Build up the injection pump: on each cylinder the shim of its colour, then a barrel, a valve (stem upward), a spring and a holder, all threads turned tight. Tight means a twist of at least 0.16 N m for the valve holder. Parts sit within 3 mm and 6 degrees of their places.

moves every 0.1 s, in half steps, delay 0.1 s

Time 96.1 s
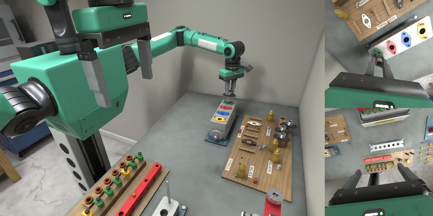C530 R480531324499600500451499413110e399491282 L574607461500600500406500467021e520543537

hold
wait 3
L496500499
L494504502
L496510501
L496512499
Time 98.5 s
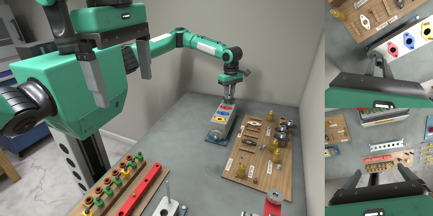C530 R480531324499600500451499413110e399491282 L574613461502600496405500467021e519545538

L496532501
L496536501
L496536501
L496532501
hold
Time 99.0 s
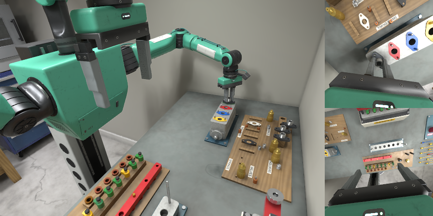C530 R480531324499600500451499413110e399491282 L574618461502600496405501467021e519547538

hold
L496516501498500501500
L496510501
L496504501
L496500501498500501512
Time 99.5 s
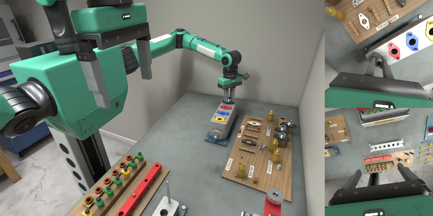C530 R480531324499600500451499413110e399491282 L574618461502600495405500467021e519547538

L498498501
hold
hold
hold
hold
L496488499
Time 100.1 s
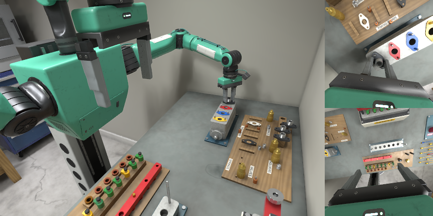C530 R480531324499600500451499413110e399491282 L574618461502600494405500467033e518547539

L497474499
L499458498e501488497
L505450496500498500500e505480492
L525456480500492500500
L549472465500484500500
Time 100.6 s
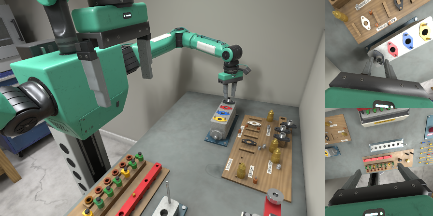C530 R480531324499600500451499413110e399491282 L575610461502600494406500467033e518545539

L569494450497478499500
L581512443497476499500
L585522441497474499500
L587524441499472496500e556492409
L587524441499472496500e553496404
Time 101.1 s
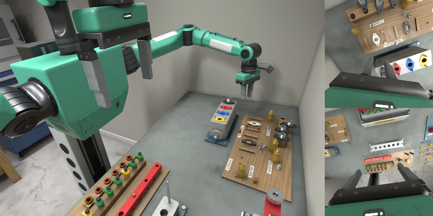C530 R480531324499600500451499413110e399491282 L593610448503600493414499449033e531541522

L587522441497474497500e549506401
L584524440497474497500e547518396
L585526441499474496500e540524392
L583526442499474496500e536528383
L578524446499474496500e529536381
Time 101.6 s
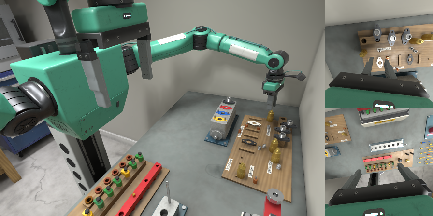C530 R480531324499600500451499413110e399491282 L617617432506600493429499430033e543543496

L565522457499480496500e519536393
L546522468499486496500
L524518485499492496500
L505514496
L499506503
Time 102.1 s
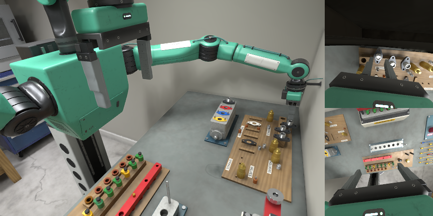C530 R480531324499600500451499413110e398490282 L632623422508599493441499419033e548550473

hold
hold
hold
L498506501
L498516501499500498500
L498526501499498496500
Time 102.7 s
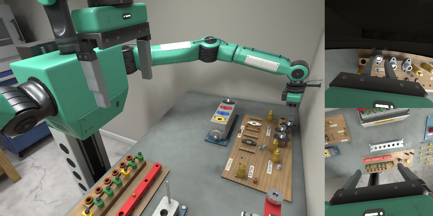C530 R480531324499600500451499413110e398490282 L632625422509599492441499419033e548551473

L498532501
L496526501
L498514501
L496504501
hold
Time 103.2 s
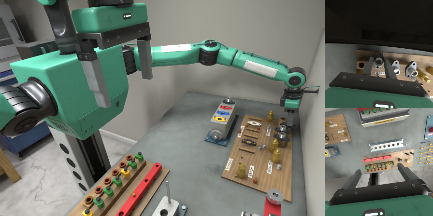C530 R480531324499600500451499413110e398490282 L632632422511599492442500419033e548555473

hold
L498498501
L498498501500500500480
hold
hold
